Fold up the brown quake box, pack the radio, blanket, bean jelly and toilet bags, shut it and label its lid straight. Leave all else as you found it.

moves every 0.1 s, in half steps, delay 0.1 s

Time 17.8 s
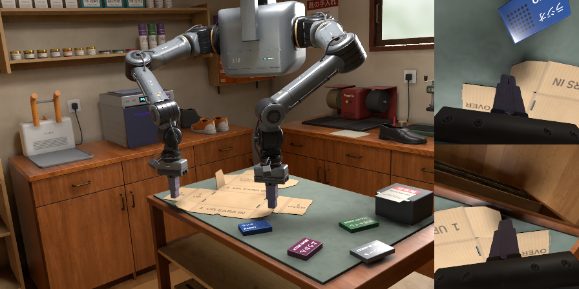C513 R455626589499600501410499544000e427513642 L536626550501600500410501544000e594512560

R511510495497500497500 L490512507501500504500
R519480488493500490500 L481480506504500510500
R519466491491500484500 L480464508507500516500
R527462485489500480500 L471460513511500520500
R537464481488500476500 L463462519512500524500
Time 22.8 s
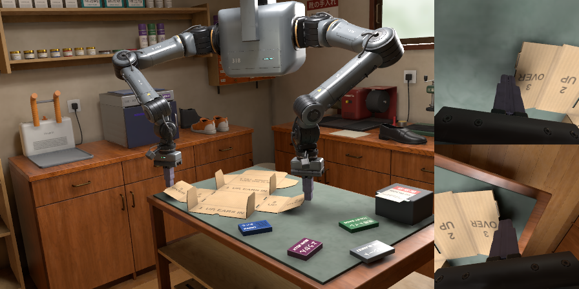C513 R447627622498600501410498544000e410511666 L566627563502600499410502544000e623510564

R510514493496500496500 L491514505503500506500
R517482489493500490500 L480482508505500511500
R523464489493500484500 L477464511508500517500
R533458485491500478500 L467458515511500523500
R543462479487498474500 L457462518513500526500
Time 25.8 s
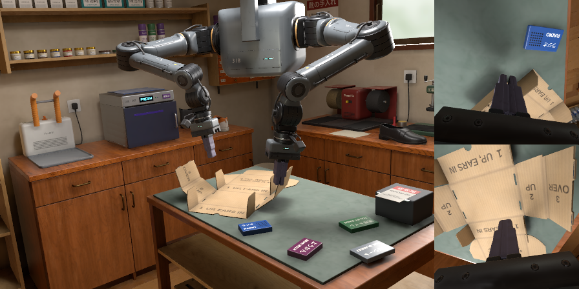C513 R493596607517598492416518551000e418503649 L538605548485599502403486480010e616504560

R546568493501508501500 L433508472503438489515
R520592503503508500500 L428514482503440492500
R504604507501506501500 L427516486503442492516
R501604507501506501500 L431518485502442490500
R497596506500506500500 L437520485502444490509
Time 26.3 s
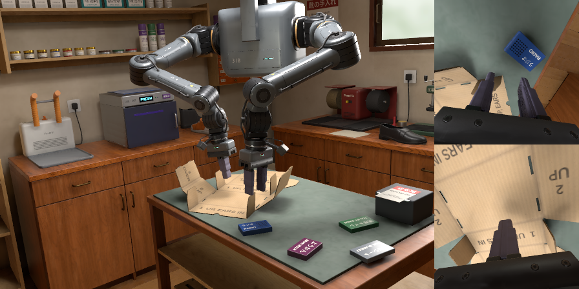C513 R502618607514599493419515557000e431516639 L519608541494600500429496429042e591509559

R497576503500504500500e515538505 L451532489503454492500
R497552503 L466546490503466494500
R500524500 L483564494500480497500
R500514500 L496570498
L504548502
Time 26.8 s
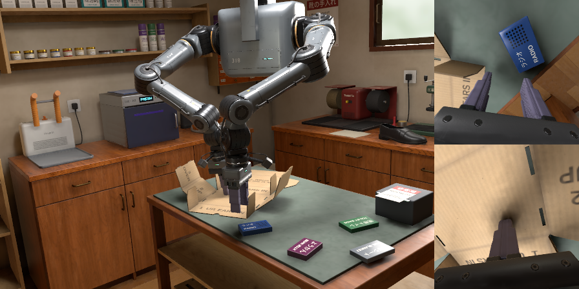C513 R502631607514599493420515559000e434525640 L509621539500600501456501410050e570518566

hold
L500500497
hold
hold
L508502512e511494495
L513502523
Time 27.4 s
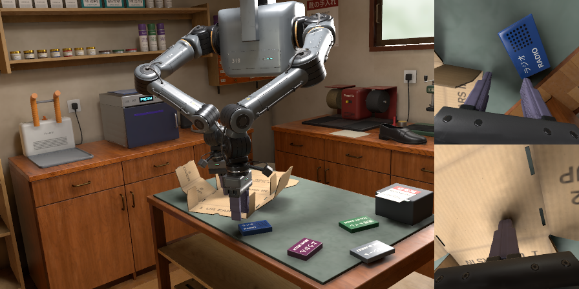C513 R502631607514599493420515559000e434525640 L509625539500600500456500410050e568521568

L513488523
L511470520
L515458527
L520456536
L525462547
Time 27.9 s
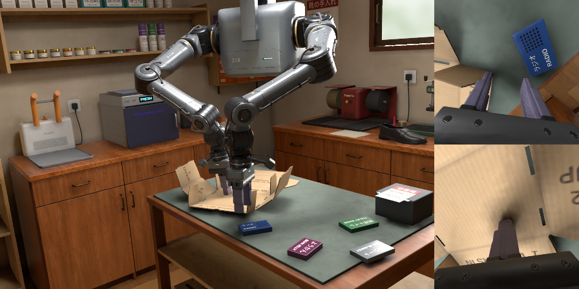C513 R502631607514599493420515559000e435525640 L512620545499600500456499410049e576518564

R500514500 L529472555
L531484559
L524496557
L479508539
L431520520
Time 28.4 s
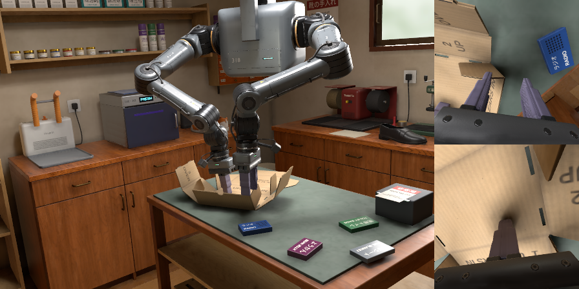C513 R502631607514599493420515558000e435525640 L518613558499600499456499410049e587516562

L416536513e409516525
L433550513
L454564518
L468576539
L499530531
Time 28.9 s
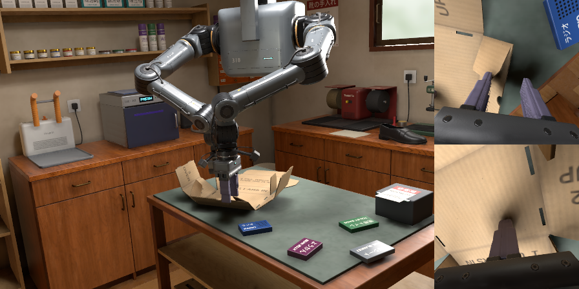C513 R502631607514599494420515559000e435525640 L501621561500600501455501411050e567521568

L516482537499498501460
L521464543499500501460
L525470547501500499460
L517484533503500500460
L508496514503500500460
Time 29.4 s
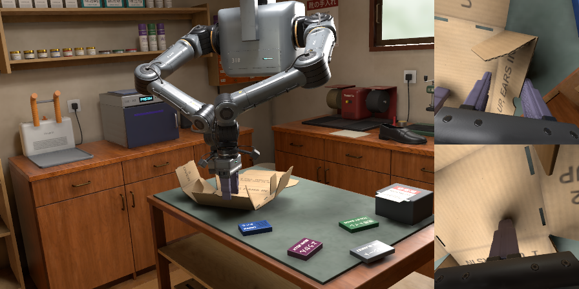C513 R502631607514599493420515559000e434525640 L504619571500600499456499410049e572522567

L504500507501500499466
L503498506
hold
hold
L499508496
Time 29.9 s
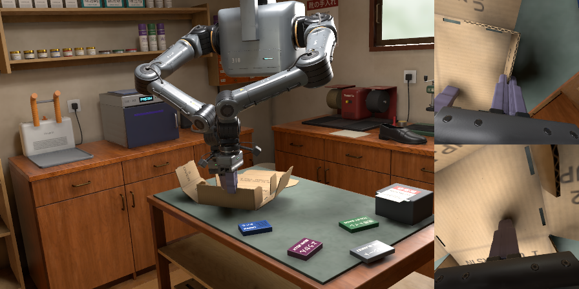C513 R502631607513599493420515559000e435525640 L505618573500600500455500411003e573522566

R499506501500502500520 L499514496
R498468507501510499500
R497422514503518497539
R495398515503524497500
R497406517504528499537
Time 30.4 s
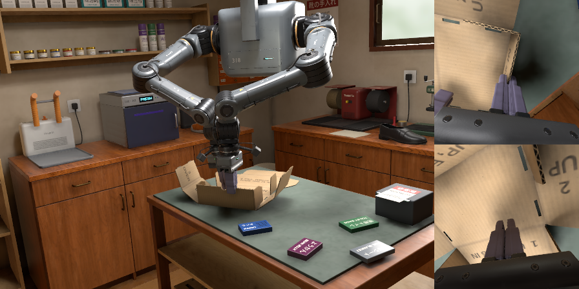C513 R501623609514599493425515564013e431522641 L505618573500600501455501411003e572522566

R502436523506540500500e490472498
R505468528506552503519
R503488530507560504500
R499496528507564504511
R495500527507564504500e507498490
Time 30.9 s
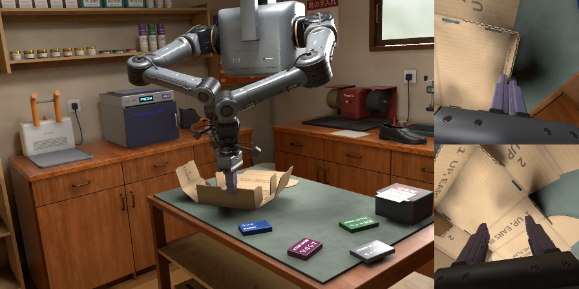C513 R502609615510599493457511590061e429517641 L505618573500600501455501411003e572522566

R489500529508564503511e509484486
R484500529508564503500e502474487
R479502530507564504510e500478492
R475504532507562504500e496490501
R475512532507556504500e494488500
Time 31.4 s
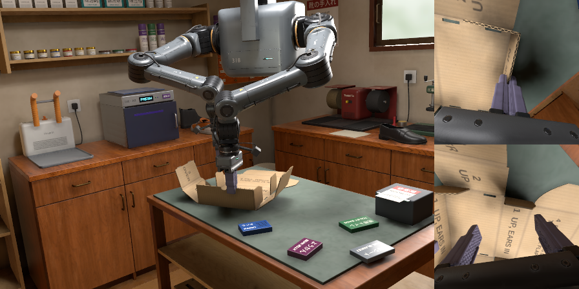C513 R498609622502600495516504599093e430513639 L505618573500600501455501411003e572522566

R481538523506536503500e500502500
R493562510503516500500e505528506
R498578504e510546510
R499576501e511546509
R499546501
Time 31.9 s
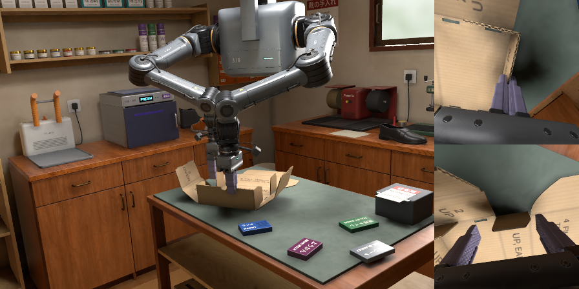C513 R494621627499600499544501590093e430518640 L505618573500600501455501411003e572522566

R499514501
hold
hold
R496500493500502500500
R492500486
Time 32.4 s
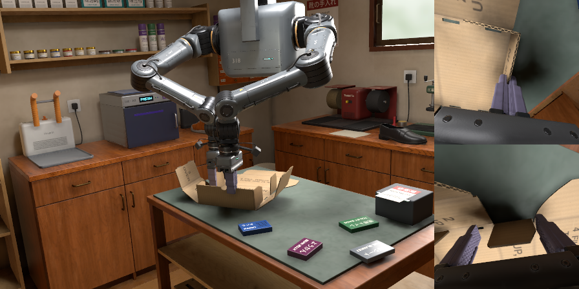C513 R494627627500600499544501590093e431521641 L505618573500600501455501411003e572522566

hold
R496498493
R496492493 L501514501
R495486491
R492482488
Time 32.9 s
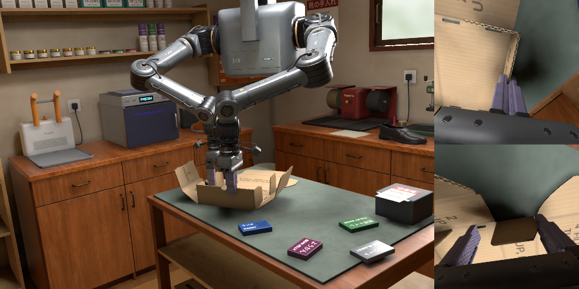C513 R494626625500600500544500590094e431521641 L505618573500600501456501410003e572522566

R491478487
R489474483
R488472478
R487472474497500503500
R484470468494500503488
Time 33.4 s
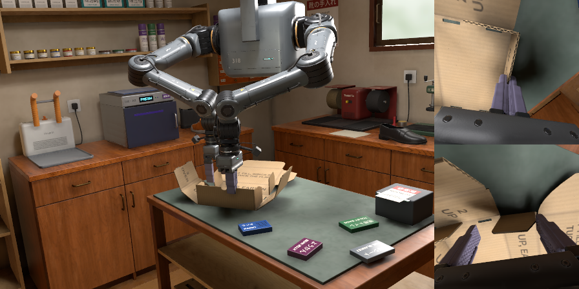C513 R492620623500600500544500590094e429517641 L505618573500600501457500410003e573522566

R480472461493500504500
R477476458491500505500
R479484457489502505500e497476494
R479492460489502505500e499482496
R476502457
